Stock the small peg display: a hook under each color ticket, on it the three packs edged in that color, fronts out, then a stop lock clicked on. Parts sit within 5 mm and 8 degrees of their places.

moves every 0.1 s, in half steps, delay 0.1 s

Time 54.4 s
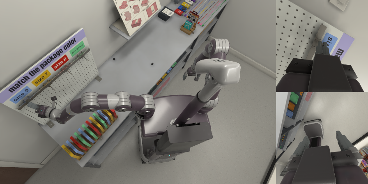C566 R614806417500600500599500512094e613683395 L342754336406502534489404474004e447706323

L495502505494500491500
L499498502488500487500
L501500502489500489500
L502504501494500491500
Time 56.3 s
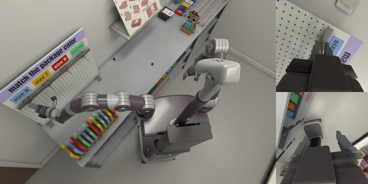C566 R614806417500600500599500512094e613683395 L341761336406511534481404480035e447707324

hold
L507496496
L521496486
L538498473498500501538
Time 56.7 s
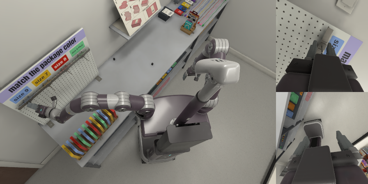C566 R614806417500600500599500512094e613683395 L341760336406511534481404480036e447707324

L565502466494496500500
L592510471485490498500
L601520498474482497500
L603530528463476493500
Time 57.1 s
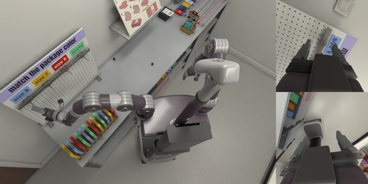C566 R614806417500600500599500512094e613683395 L355762330405514529481403485074e452699321

L602540547456474489500
R501500502 L601544551453474488500
L602544549452476484500
L604542546449476481500
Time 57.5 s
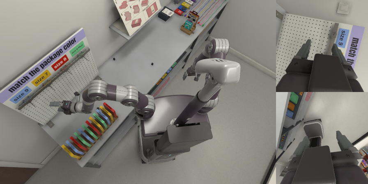C566 R614806417500600500599500511094e613683395 L377770339404526506475404511074e459690335

L608538545449476481500
L611536544449478481500
L613532544449480479500
L615530541449480479500
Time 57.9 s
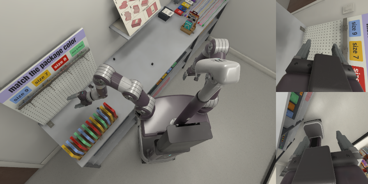C566 R614806417500600500599500512094e613683395 L400778349409536478458418540074e466689356

L616526539449482481500
L618526536449482481500
L617528533449482481500
L616532529451484478500
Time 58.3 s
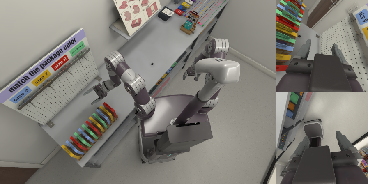C566 R614806417500600500599500512094e613683395 L424784358419535453441446560074e477695380

L616540522452484478500
L612550517452484478500
L602562510457484479500
L587568499464486481500
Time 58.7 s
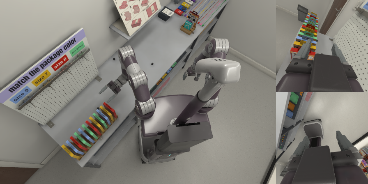C566 R614806417500600500599500512094e613683394 L449792364431526433428480566074e492708399

L550560486475490486500
L517548477487494491500
L500530477
L496514485499500498500
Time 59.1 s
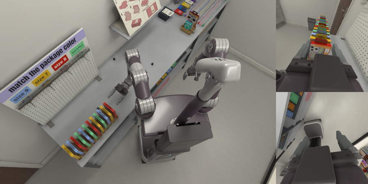C566 R614806417500600500599500512094e613683394 L461805362438518423422500563074e497725406

hold
L499500498
hold
hold
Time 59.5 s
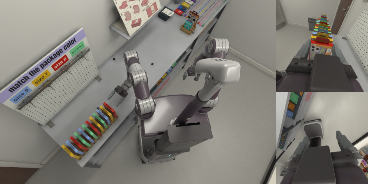C566 R614806417500600500599500512094e613683394 L460807360438518423422501563074e496727406

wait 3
L499500498
hold
hold
L499498498
hold
L499498496
L491500488
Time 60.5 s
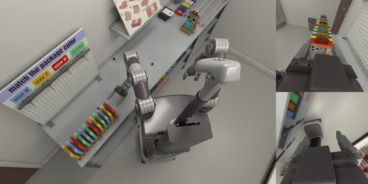C566 R614806417500600500599500512094e613683394 L460807360438518423422501563074e496727406

L482502478
L476504471502500499500
L475504469
L481502476
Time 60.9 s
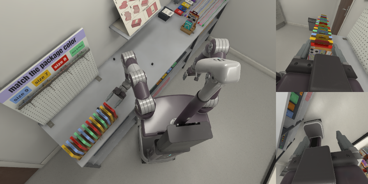C566 R614806417500600500599500512094e613683394 L456808356439518423422501563074e491728404

L489500484
L496498493
hold
hold
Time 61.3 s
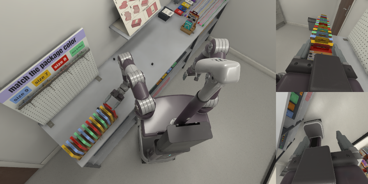C566 R614806417500600500599500512094e613683394 L453808353439519423422501563074e487728402

L501498498500500500479
hold
hold
hold
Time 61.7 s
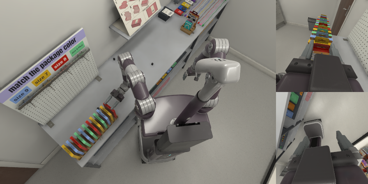C566 R614806417500600500599500512094e613683394 L453808353439519423422501563055e487728402

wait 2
L501476498500500500497
L500452500
L491426506
L479408514
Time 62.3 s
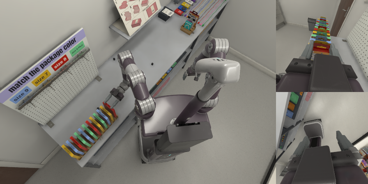C566 R614806417500600500599500512094e613683394 L453801353438519424422501563055e488723402

L462402529
L445406542
L435408551
L432412554501502502500
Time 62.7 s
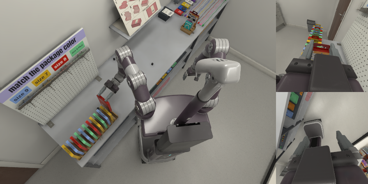C566 R614806417500600500599500512094e613683394 L443781361439520423422501563055e486704394

L427420551501520502500
L424430548499540502500
L433450537499556502500
L443472526499568502500
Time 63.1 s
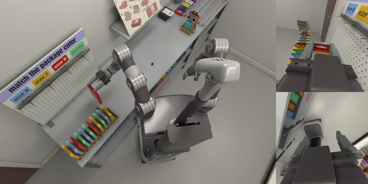C566 R614806417500600500599500512094e613683394 L427765372425519437436501577055e486692386

L452484521501572502500
L456488522501574502500
L459488524500574500500
L463488525500572500500
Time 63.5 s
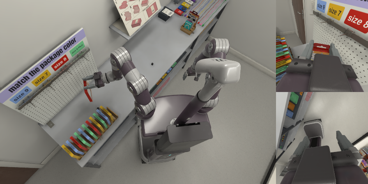C566 R614806417500600500599500512094e613683394 L416762377403518484484500599055e484684376

L465488524500572500500
L467490523500574500500
L469488523500574500500
L469488523498568501500
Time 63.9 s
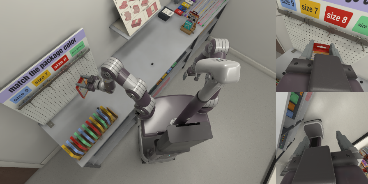C566 R614806417500600500599500512094e613683395 L407760383409519536537499593055e475681358

L469492523498548501500
L469496523498524501500
L478498518500510500500
L489498511
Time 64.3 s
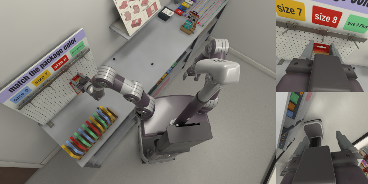C566 R614806417500600500599500512094e613683395 L400758388423519561562500578055e468682346

L497498505
L502498499
hold
hold
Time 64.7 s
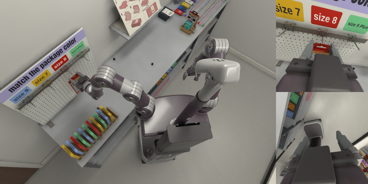C566 R614806417500600500599500512094e613683395 L399758389423519562563499578055e467683347

hold
hold
hold
L504496499
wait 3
L499496502
L492496508499500498500
L487496514
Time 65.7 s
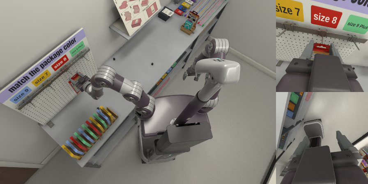C566 R614806417500600500599500512094e613683395 L399758389424519562563499578055e468683347

L482498517
L473496522
L466496528
L464498528
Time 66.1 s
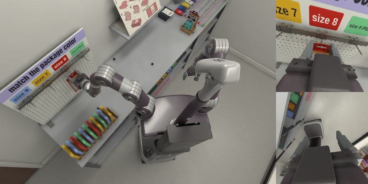C566 R614806417500600500599500512094e613683395 L394758394424520562563499578055e466684349

L468498525
L478500518
L488502509
L497500503
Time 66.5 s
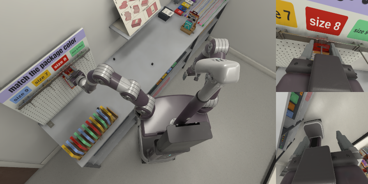C566 R614806417500600500599500512094e613683395 L386759400424520562563499578055e464687352

hold
L503498497
hold
L503498497500500500519
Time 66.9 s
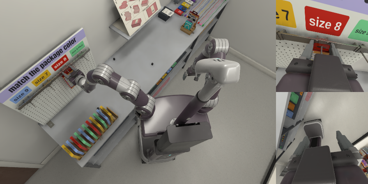C566 R614806417500600500599500512094e613683395 L386759400424520562563499578055e463687353

hold
hold
hold
L505496496
L519494485
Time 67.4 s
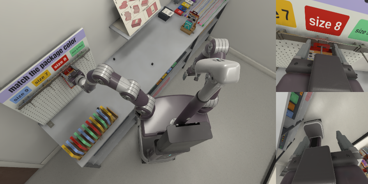C566 R614806417500600500599500512094e613683395 L386759400424520562563499578074e463687353

L537492469500498500500
L559490451500496500500
L575494440500492500500
L577518442501472496500
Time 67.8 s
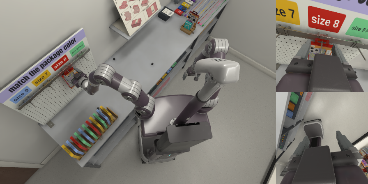C566 R614806417500600500599500512094e613683395 L393758394423520560561499579074e467684350

L571548448502450493500e516510552
L567568455500438492500e510534589
L567578455496432493500e518548613
L572578452493428496500e535562627
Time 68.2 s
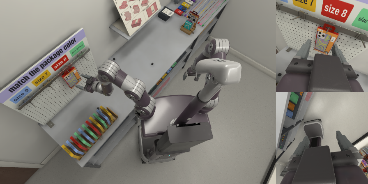C566 R614806417500600500599500511094e613683395 L409767383409524534534496594074e471685359

L581576449493428498500e548570630
L589570447494428502500e556576622
L597568445495428504500
L601568446495428505500
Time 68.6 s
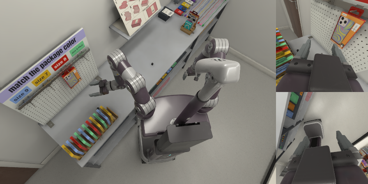C566 R614806417500600500599500512094e613683394 L425783372405526482482501598074e480699385

L601570444497430505500
L593572439497434505500
L578570437497442505500
L545558444499460502500
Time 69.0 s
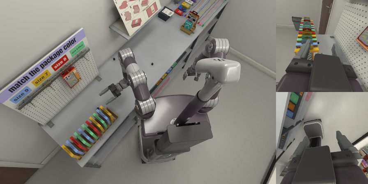C566 R614806417500600500599500512094e613683394 L446798360425520437436502577074e489717400

L515542455501478502500
L500524469
L496512485
hold
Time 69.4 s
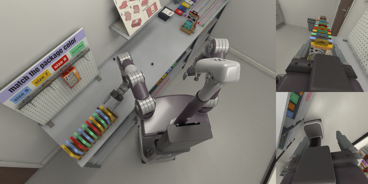C566 R614806417500600500599500512094e613683394 L452808351438518423422501563074e486728401

hold
hold
hold
hold
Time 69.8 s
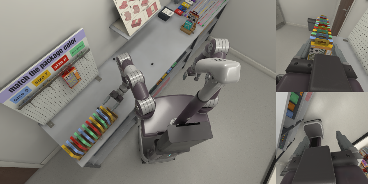C566 R614806417500600500599500512094e613683394 L452808350438518424422501563074e485729401

L499498498500498500500
L499498496
L491498484
L482498474502500499500
L481500476
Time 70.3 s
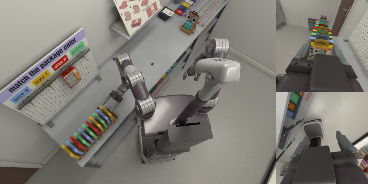C566 R614806417500600500599500512094e613683394 L451808349439518423422501562074e483729400

L487500483
L495498491
hold
hold
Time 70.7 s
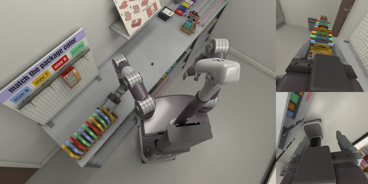C566 R614806417500600500599500512094e613683394 L448808346439519423422501562074e479729398

L501498498500500500479
hold
hold
hold
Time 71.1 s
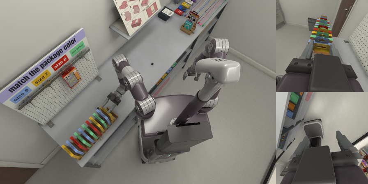C566 R614806417500600500599500512094e613683394 L448808346439519423422501562055e479728398

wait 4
L499500498
hold
hold
L499478498500500500497
L498452499
L491424505
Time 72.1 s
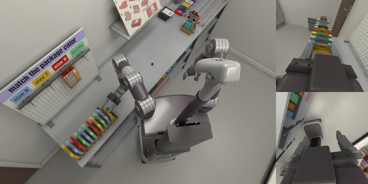C566 R614806417500600500599500512094e613683394 L447807346439519423422501562055e479727397

L481406513
L464402528
L447406543
L435408551
